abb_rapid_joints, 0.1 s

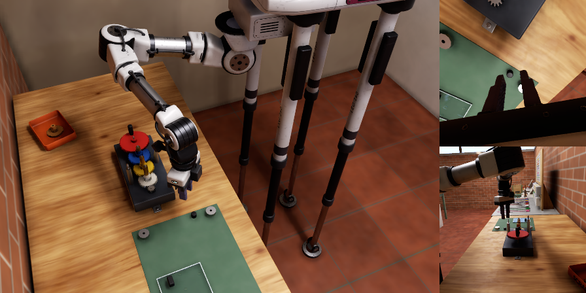R joints 7 103 -93 121 100 -80 150, 485 332 944, 0 0 -100, -59 -80 0, 25. Torso joints 659. Base. Camera 592 1016 1850, -20 -66 -73, -96 28 1
MoveAbsJ [7.2,103.4,-93.1,121.5,99.7,-80.5,149.6], vmax, fine, tool0;
g_MoveTo 24.9;
Set_torso [658.8];
Set_base [0.0,0.0,0.0];

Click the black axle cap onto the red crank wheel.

MoveAbsJ [2.3,101.3,-95.9,119.1,96.9,-79.5,150.5], vmax, fine, tool0;
Set_base [0.1,0.0,0.0];
